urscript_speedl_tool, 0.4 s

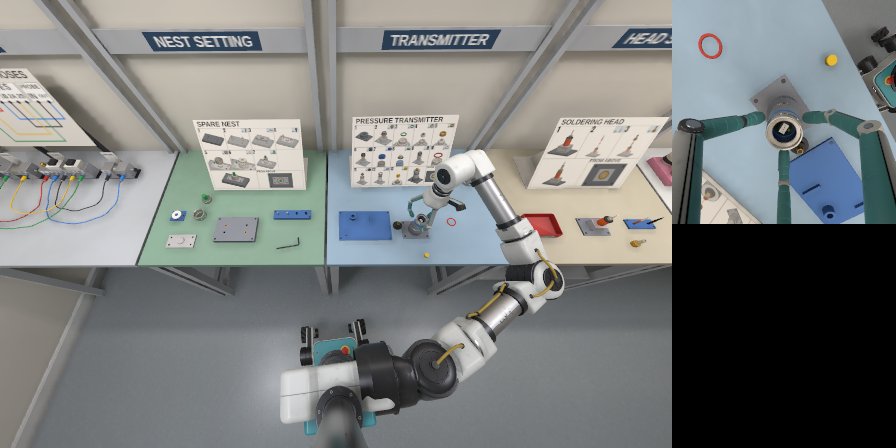R 325 827 430, 0 100 0, -91 0 -42, 55, tips 0 -34 199, 29 17 199, -29 17 199. Base. Camera 1777, 0 90 45, 100 1 0

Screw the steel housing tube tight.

speedl(in_tool([0.001, 0.001, -0.002, -0.01, 0.00, -2.21]), a=5)
rq_move(175)
set_thumb([0.000, 0.000, 0.000])
set_index([0.000, 0.000, 0.000])
set_middle([0.000, 0.000, 0.000])
set_base([0.000, 0.000, 0.000])
